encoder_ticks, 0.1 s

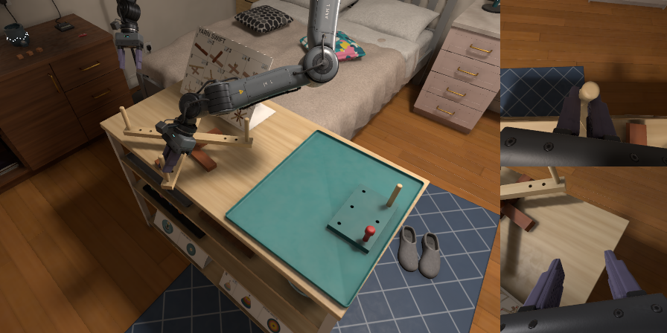R joints 38 88 -85 117 -11 -6 -116, 386 -362 186, 49 37 -79, 60 -80 0, 56. L joints 33 27 -53 80 -24 -47 -113, 628 136 138, 61 -11 -78, -19 -98 0, 15. Torso joints 589. Base. Camera 948 739 825, -52 -44 -74, -64 76 0
2482,3052,1083,3377,1926,1976,734,56,2429,2353,1451,2954,1778,1512,762,15,589,0,0,2048

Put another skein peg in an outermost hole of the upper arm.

2482,3052,1083,3377,1926,1976,734,56,2428,2352,1445,2949,1787,1516,758,0,589,0,0,2048
